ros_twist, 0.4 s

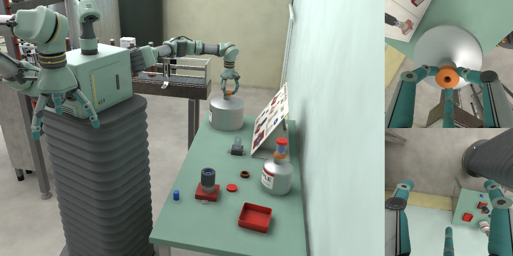R 345 -391 1282, 0 0 -100, 0 100 0, 142, tips 0 -82 147, 71 41 147, -71 41 147. L 238 766 961, 0 1 -100, 0 -100 -1, 39, tips 0 24 144, 24 -16 145, -26 -15 145. Base. Camera 1045 -886 1680, -47 75 -46, 84 54 1

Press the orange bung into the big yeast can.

right_twist: {linear: {x: -0.001, y: 0.001, z: 0.001}, angular: {x: 0.00, y: 0.00, z: 0.00}}
right_gripper: {position: 0.142}
right_thumb: {thumb_x: 0.000, thumb_y: 0.000, thumb_z: 0.000}
right_index: {index_x: 0.000, index_y: 0.000, index_z: 0.000}
right_middle: {middle_x: 0.000, middle_y: 0.000, middle_z: 0.000}
left_twist: {linear: {x: -0.003, y: -0.001, z: 0.001}, angular: {x: -0.01, y: 0.00, z: 0.00}}
left_gripper: {position: 0.041}
left_thumb: {thumb_x: 0.000, thumb_y: 0.095, thumb_z: 0.057}
left_index: {index_x: 0.111, index_y: -0.070, index_z: 0.090}
left_middle: {middle_x: -0.114, middle_y: -0.066, middle_z: 0.088}
cmd_vel: {linear: {x: 0.000, y: 0.000}, angular: {z: 0.000}}
